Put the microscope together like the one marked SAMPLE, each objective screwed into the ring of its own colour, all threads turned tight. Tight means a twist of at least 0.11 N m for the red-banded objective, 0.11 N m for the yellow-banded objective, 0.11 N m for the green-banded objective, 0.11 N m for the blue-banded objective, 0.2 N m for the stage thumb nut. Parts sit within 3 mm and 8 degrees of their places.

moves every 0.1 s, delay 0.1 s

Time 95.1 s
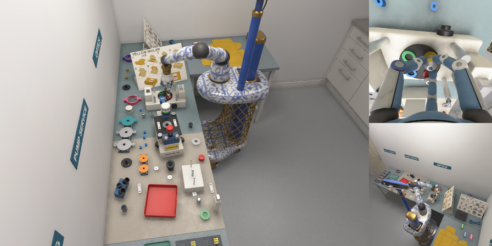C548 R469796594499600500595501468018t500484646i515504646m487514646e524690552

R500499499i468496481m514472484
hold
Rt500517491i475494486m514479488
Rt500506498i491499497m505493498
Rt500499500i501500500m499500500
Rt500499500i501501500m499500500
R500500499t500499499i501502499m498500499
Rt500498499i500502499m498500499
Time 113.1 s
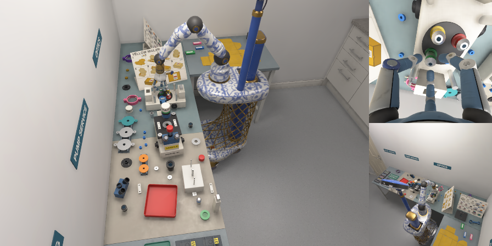C548 R456791592496600502500502400038t500473646i524514647m477513646e516671591

R500499500502443499500
R500501500502443499500
R500503501502443499500
R501505501502443499500t500502500i498499500m501500500
R501507500502442499500t500504500i496498500m503498500
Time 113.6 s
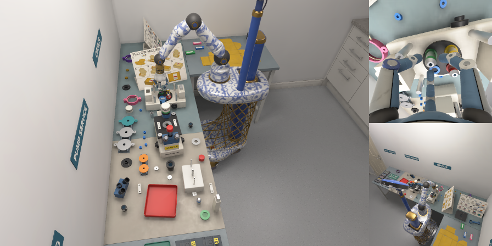C548 R456792592496600502588505453038t500473646i524514647m477513646e514670600

R500507500502446499500t500504500e492505524
R500504500501466500500t500504500i496497500m503498500e494504520
R500501500500488500500t500504500i496497500m503498500e498501510
Rt500504500i496497500m503498500
Rt500504500i496498500m503498500
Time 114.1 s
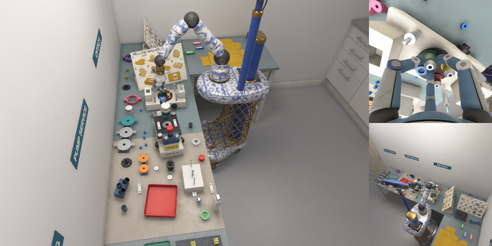C548 R456794592495600502599504514025t500479646i518510647m482510646e511672609

Rt500502500i495498500m503498500
R500499500500503500500t500499500i500500499m503498501
R500500500499522501500m501500501e500500500
R500500500498544501500t500508497i490494495m508496496
R500500501498555501500t500516493i480489489m517490489
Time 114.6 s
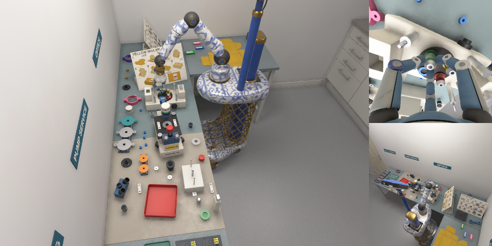C548 R456794592495600502598505481022t500480646i516509646m484510647e511672608

R500500500498557501500t500522489i473485483m525485482
R500499500498558501500m525484482
R500499500498558501500m524484483
R500499500498558501500
R500499500497558501500
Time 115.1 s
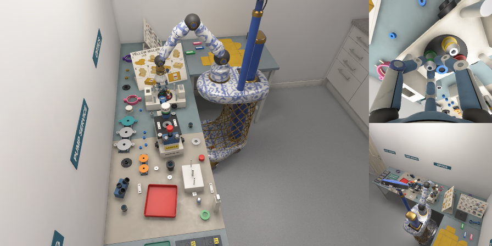C548 R456794592495600502539504408018t500482646i514508645m485510646e512671601

R500499500498557501500
R500499500498557501500e504501480
R500499500498557502500
R500499501498558502500
R500499501498557501500
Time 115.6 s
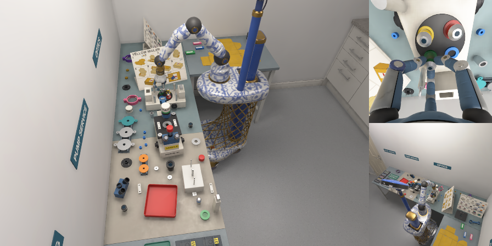C548 R456794592495600502437499422018t500483646i514508645m485510646e514672591

R500499501497558501500
R500499501498558502500i474487483
R500499501498557502500
R500499501498557501500e504505479
R501499501498558501500
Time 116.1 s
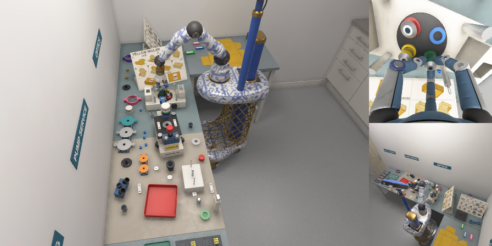C548 R456794591496600501405496529018t500483645i514508646m485510646e516675580

R501499501498558502500
R501499501498558502500
R501499501498558501500
R501499501498557501500
R501499501499557501500e504512478
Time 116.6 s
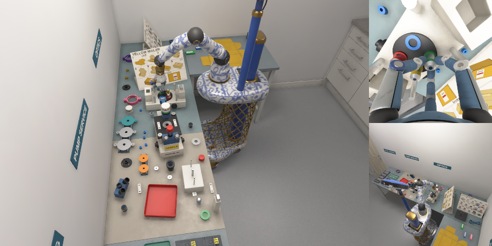C548 R456794591495600501481498598018t500483646i515508646m485510646e517679570

R501499500499558501500
R501499500498558501500
R501499500498557501500i473487482m523483483
R501499500498558501500
R501499500498557501500e504516480
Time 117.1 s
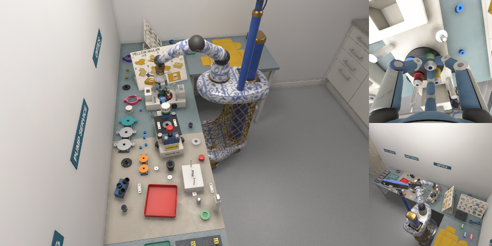C548 R456794592496600501578503562018t500483646i514509646m485510646e518686560

R501499500498557501500
R501499499498558501500e504520478
R501499499498558501500
R500499499498554501500t500516492i478490487m519486487
R500499499499536501500t500506497i491496496m508494496
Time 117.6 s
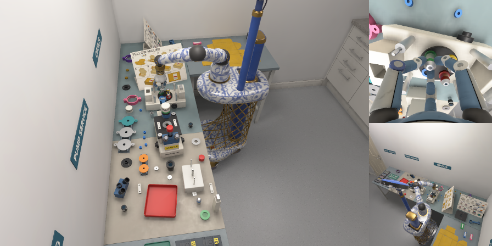C548 R456794592495600501595505471018t500483646i514508646m485509646e520694552

R500499499500514500500t500499500i500501500m499500500
Rt500499500i501501500m499501500
Rt500499500i501501500m498501500
R500500500t500498500i501501500m498501500
Rt500495500i504503500m496502500
Rt500493500i507504500m494503500
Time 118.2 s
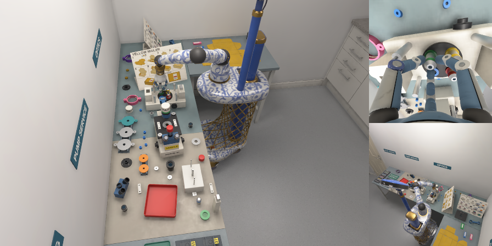C548 R456794591495600502587505450025t500479646i517510647m482511647e520696550

Rt500495500i506504500
Ri503502500
hold
hold
R500497501501475500500e501494504
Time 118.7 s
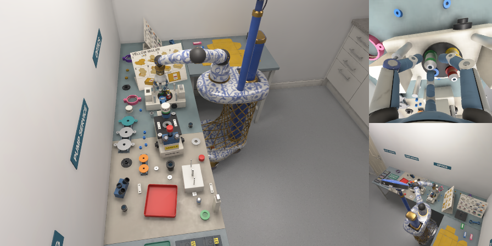C548 R456794591495600502587505451038t500473646i523514647m477514647e520696550

R500494501502451500500
R501493501502443499500
R500493500502443499500
R500496500503442499500e500484514
R500498500503442499500e499486514
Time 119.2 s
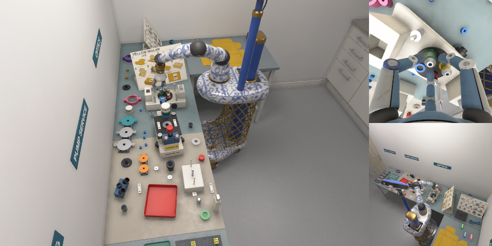C548 R456791592495600502588504547038t500473646i523514647m477514647e521687557

R500500500502442499500
R500500500502442499500
R500499500503442499500
R500499500503442499500e498489516
R500500500502442498500
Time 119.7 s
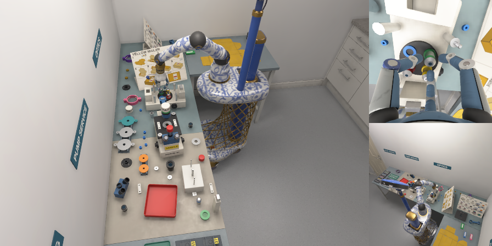C548 R456791592495600502510499600038t500473646i523514647m477514647e520680565

R500500500502443498500
R500499501502443499500
R501499500502443499500
R500500500502442499500
R500500500502442499500e498494517
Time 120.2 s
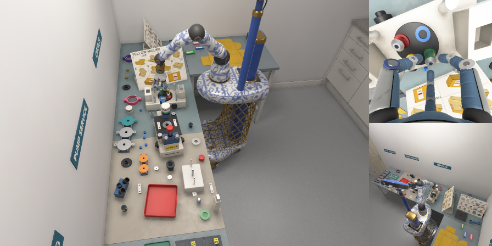C548 R456791592495600502411495545038t500473646i523514647m477514647e518674578

R500500500502443499500
R500499500503442499500
R500499500503442499500
R500500500502442498500
R500500500502443498500
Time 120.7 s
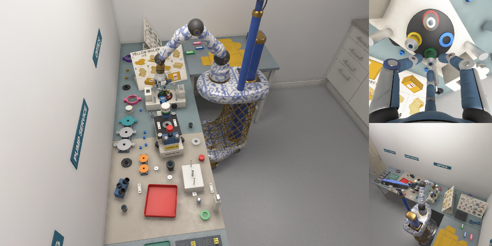C548 R456791592495600502419497441038t500473646i523514647m477514647e516671587

R500500501502443499500
R501499500502443499500e499498514
R500499500503442499500
R500500500503442499500
R500501501502442499500
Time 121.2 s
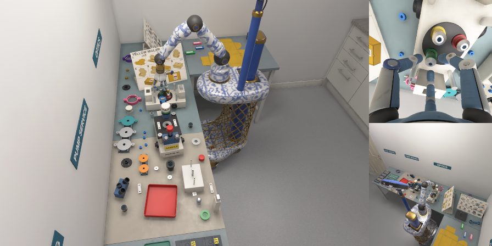C548 R456791592495600502514503401038t500473646i523514647m477514647e515670596

R500503501502443499500
R500505500502442499500t500502500i498498500m502498500
R500507499502443499500t500505500i496497500m504497500
R500506500502446499500i496497500e494503512
R500503500502466499500t500505500i495498500m505498500
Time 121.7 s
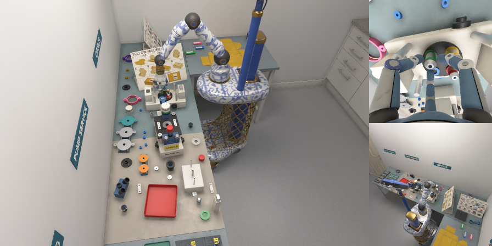C548 R456794592495600502593505464030t500477646i520511647m479511647e512671605

R500501500501488500500t500504500i495498500m505498500
Rt500504500i495498500m505498500
Rt500504500i496497500m504497500
R501500500499505500500t500501500i499499499m501499499
R501500500499524500500t500507496i490494494m511493494
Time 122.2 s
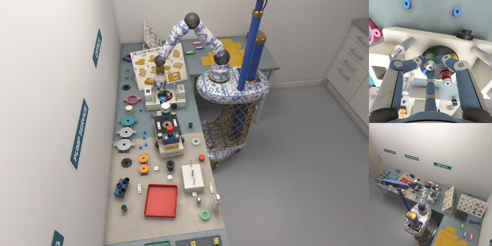C548 R456794592495600502596505472022t500481647i516509647m483510647e512671605

R500500500498544501500t500516492i480489488m520488488
R500500500498553501500t500522488i474486483m527484482
R500499500498555501500t500520489
R500499500498555501500t500520489i476487484m525484483
R500499500498555501500
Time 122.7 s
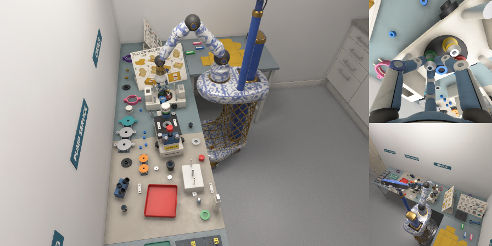C548 R456795592495600502534503406019t500483646i514508646m485510646e513671598

R500499500498555501500e503501481
R500499501498556501500
R500499501498556502500
R500499501498555502500
R500499501498555501500
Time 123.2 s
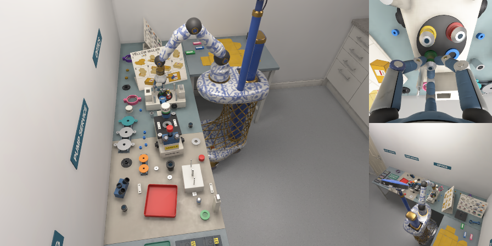C548 R456795592495600502436498423018t500483645i514509646m485510646e514672588

R500499501497556501500
R500499501498556502500e504505481
R500499501498555501500
R500499501498555501500i475487484m524482482
R500499501498555502500
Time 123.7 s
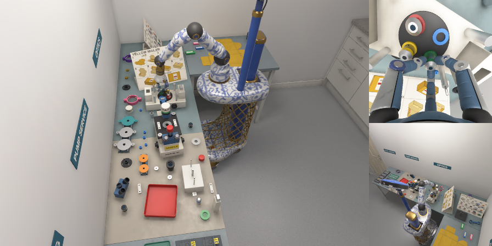C548 R456795592496600501402496517018t500483645i515508646m485510646e516675579

R500499501498555502500e504507480
R500499501498555501500
R501499501498556501500
R501499501498555502500
R501499501498555502500
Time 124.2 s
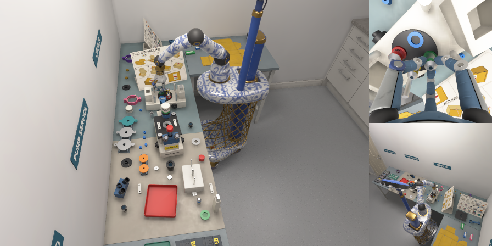C548 R456795591495600501465497594018t500483645i515509646m485509646e517680569

R501499501498555501500e503513479
R501499501498555501500
R501499501498556501500
R501499500498555501500
R501499500498556501500
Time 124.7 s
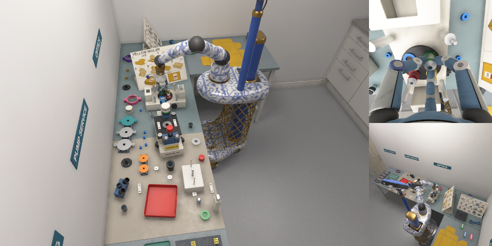C548 R456795592495600501563502578018t500483646i515508646m485509646e519686559

R501499500498555501500
R500499500498552501500e502516484
R500499501499532501500i473490483m522481483
R500499501500511500500i471493483m520479483
Rm518477484
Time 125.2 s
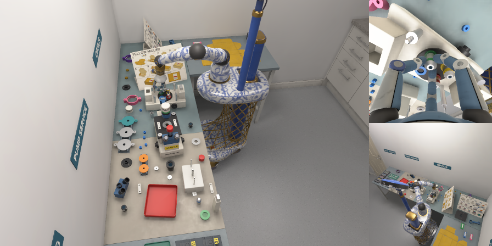C548 R456795591495600501598504519018t500483646i517505646m488512646e519692553

hold
R500499501500502501500i470495483
R500499501500508501500m518476484
R500499501500514500500
R500499501500511500500
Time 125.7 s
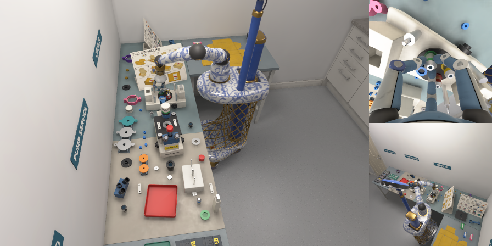C548 R456795591495600502599505511018t500483646i516505646m487512646e520692553

Ri469496483m517475483
hold
Rt501520489i469498483m517473482
Rt501515493i476495488m516480487
Rt500505498i492499497m505493497
Rt500499500i501500500m499500500
Rt500499500i501501500m499500500
Rt500498500i501501500m499500500
Ri502502500m499500500
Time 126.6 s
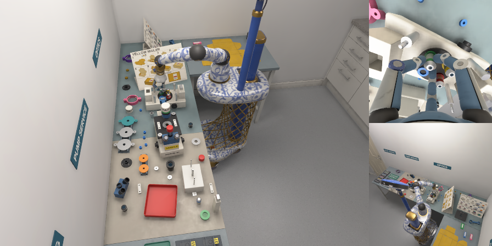C548 R456794592495600502600505505024t500480646i518505646m485514647e520693552

Rt500494500i505504500m495502500
Ri505506500m492500500
Rt500496500i503506500
Rm496499500
Rm499499500
hold
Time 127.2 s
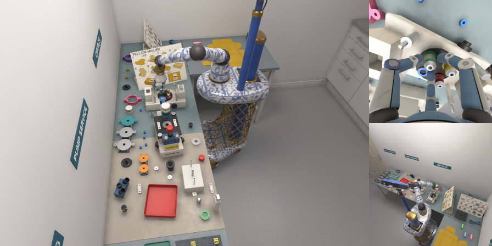C548 R456794592495600502600505505035t500475646i522513646m478513647e520693552

Ri500501500
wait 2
R500487500
R502475498500499500500t500498500i501501500m499500500
R510468490500494500500
R519468481500486499500
R527475472501473499500
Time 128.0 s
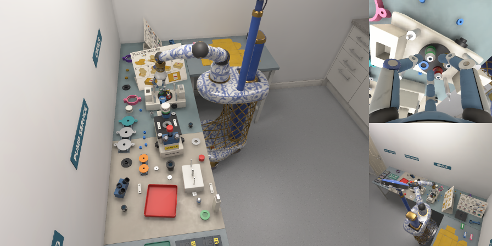C548 R459784589495600501599505511037t500473646i523514646m477513647e529685553

R532485468502463498500e540477500
R531492468502458498500e535480503
R528496470501456498500e529481508
R526498473501457498500
R525499474501457498500
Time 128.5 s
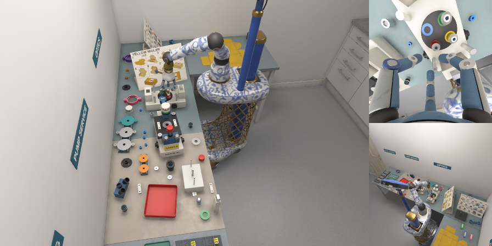C548 R475778572496600501567502574038t500473646i523514646m477513647e547673556

R524500474501457498500
R523501475500457498500
R523501476500457498500
R524501475500457498500
R525502474500457499500
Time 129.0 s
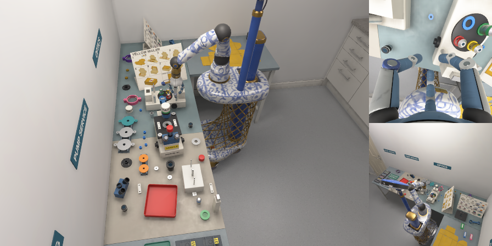C548 R488778558497600500492499600038t500473646i523514646m477513647e555666564

R525503474500457499500e509494509
R526503473500457499500
R527503471500457498500
R530505468500458498500
R532507466500461499500
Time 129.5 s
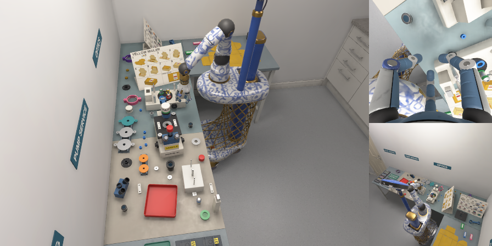C548 R503780543499600500422499562038t500473646i523514646m477513647e559663568

R531510468499472499500
R526512474499485499500
R516511483
R508509492
R502505498
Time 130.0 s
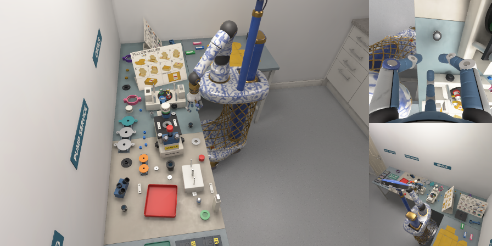C548 R516785529500600500405500530038t500473646i523514646m477513647e562665564

hold
R500500500
R500500500500500500500
hold
B500504500
B500510500
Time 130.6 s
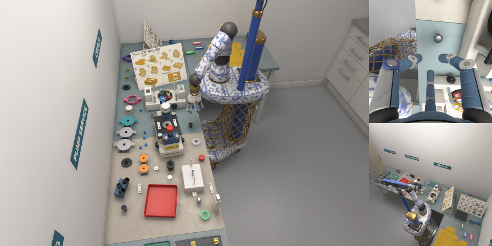C548 R516786529500600500405500531038t500473646i523514646m477513647e562666563

B499518501
B499525501
B499530501
B499535501
B499540501
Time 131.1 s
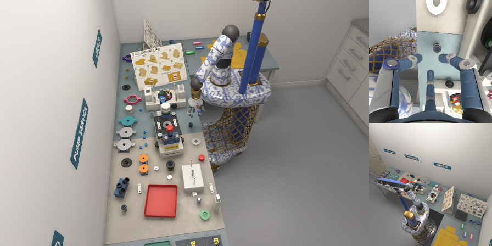C548 R518786519500600500405500530038t500473646i523514646m477513647e564666553

B499542501
B498544501
B498543501
B499543501
B499541501
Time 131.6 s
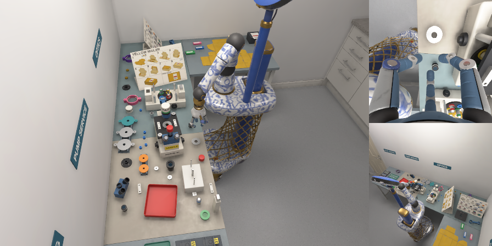C548 R522786494500600500405500530038t500473646i523514646m477513647e568666526

B499536501
B499532501
B499527501
B499520501
B500513500
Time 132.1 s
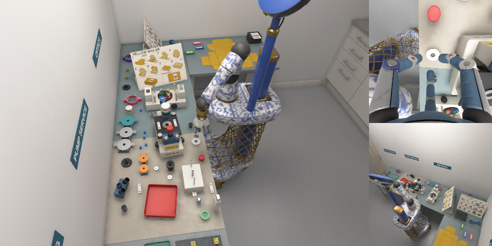C548 R525786477500600500405500530038t500473646i523514646m477513647e571666512

B500506500
B500506500
B501515500
B502526500
B502534500
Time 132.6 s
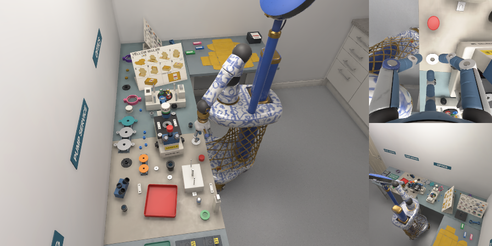C548 R526786470500600499404500530038t500473646i523514646m477513647e572666502

B502537500
B502537500
B502532500
B502524500
B501512500
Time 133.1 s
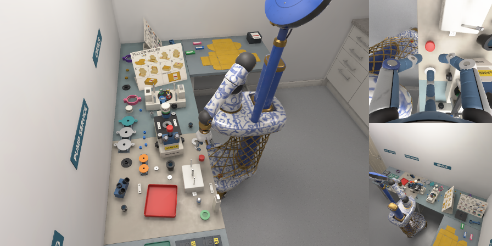C548 R528786451500600500405500530038t500473646i523514646m477513647e573666485

R500499502
hold
hold
hold
R499498488500499500500
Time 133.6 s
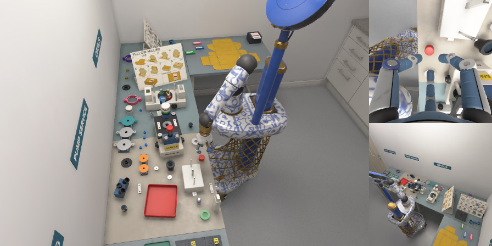C548 R528786449500600500404500530038t500473646i523514646m477513647e573666484

R497495475500496500500
R496493460500485500500
R495492450500473500500
R494491445500463500500
R494491446499458500500
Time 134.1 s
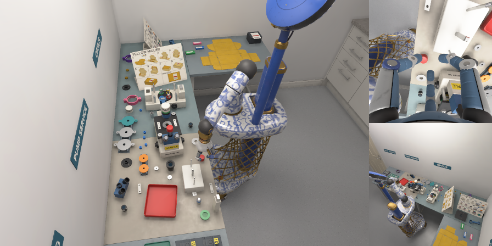C548 R526783433500600500400500508038t500473646i523514646m477513647e572670477

R494492449499456499500
R494494450499455499500e485523479
R494499449499455500500
R495506450499456500500
R495519452499458500500
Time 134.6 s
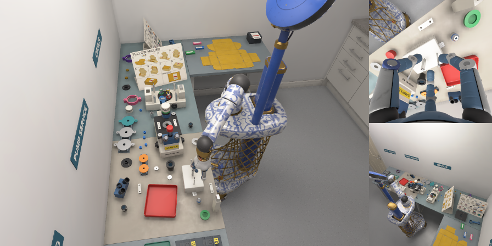C548 R523780402500600501432500426038t500473646i523514646m477513647e562686463

R495532456499460500500
R496540469499470500500
R498540484499482500500
R499530494498492500500
R500519498
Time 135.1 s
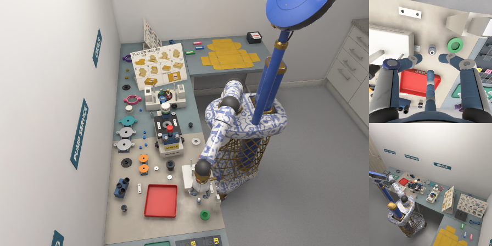C548 R521796386500600501479501402038t500473646i523514646m477513647e555705454

R500508500499500500500
R500502500
hold
hold
R498509500
R497519500
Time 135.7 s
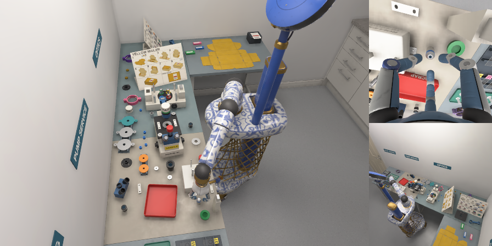C548 R521801385500600500481499402038t500473646i523514646m477513647e554707453

R498523500
R499520500
R500517501
R500512500
R500507500
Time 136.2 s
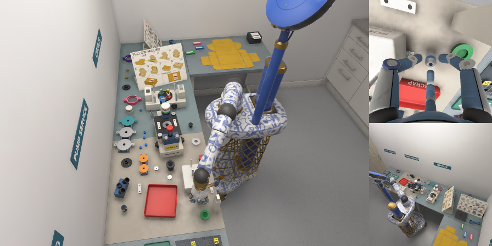C548 R520812385500600500481500402038t500473646i523514646m477513647e553714451

hold
hold
Rt500502500i498499500m502499500
Rt500504500i496497500m504497500
Rt500504500
Rt500504500i496497500m504497500
